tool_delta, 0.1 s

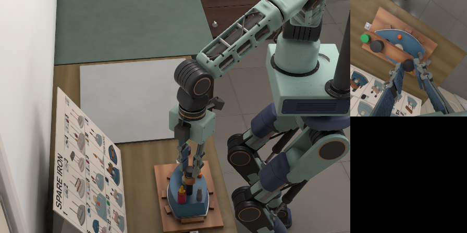R 44 1041 982, 0 100 0, 81 0 -58, 25. Base. Camera 1988, 0 66 75, 100 -1 0

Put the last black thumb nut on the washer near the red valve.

R500500500500500500515 B500500500
